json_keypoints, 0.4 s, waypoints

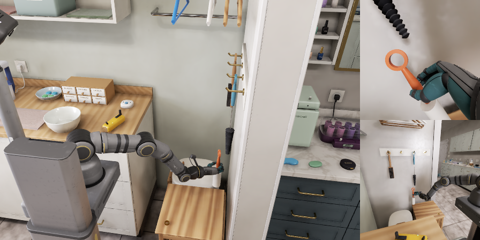R 433 -543 781, 91 -37 -19, -38 -93 -1, 16, tips 13 24 104, 18 51 105, 3 52 105. Camera -797 -532 1812, 84 13 -53, 16 -99 0
{"arm": {"points": [323.7, -498.2, 804.2, 439.5, -526.1, 781.1, 426.1, -559.0, 780.8], "thumb": [12.9, 23.6, 104.1], "index": [17.7, 51.4, 105.3], "middle": [3.3, 52.1, 105.2]}}

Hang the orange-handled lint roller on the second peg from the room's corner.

{"arm": {"points": [354.2, -477.2, 839.7, 465.4, -517.1, 816.5, 456.7, -535.9, 816.4], "thumb": [13.8, 33.7, 101.6], "index": [17.3, 44.7, 103.3], "middle": [3.5, 48.2, 103.8]}}
